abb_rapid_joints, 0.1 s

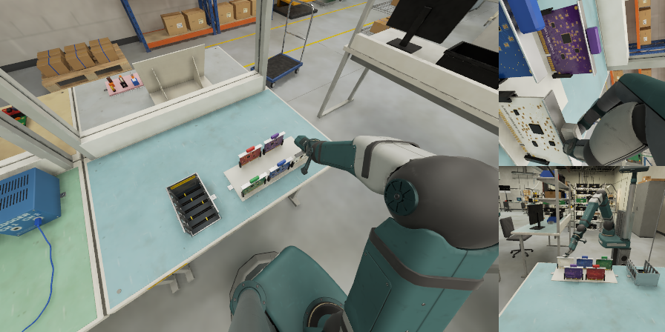R joints -48 29 112 -10 -50, 479 439 110, 57 -5 -82, 8 100 0, 0, tips 16 37 124, 16 57 125, 6 44 70. Torso joints 635. Base. Head 52 58. Camera -17 227 716, 33 42 -85, 79 -62 0
MoveAbsJ [-47.8,29.2,111.5,-10.1,-49.5], vmax, fine, tool0;
g_MoveTo 0.0;
Set_thumb [15.7,36.5,123.9];
Set_index [15.9,57.2,124.8];
Set_middle [6.4,43.9,70.4];
Set_torso [634.8];
Set_base [0.0,0.0,0.0];
Set_head [51.9,58.0];

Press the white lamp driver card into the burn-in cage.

Set_thumb [18.3,59.9,113.8];
Set_index [20.7,34.0,114.0];
Set_middle [6.4,43.9,67.4];
Set_head [51.8,57.9];
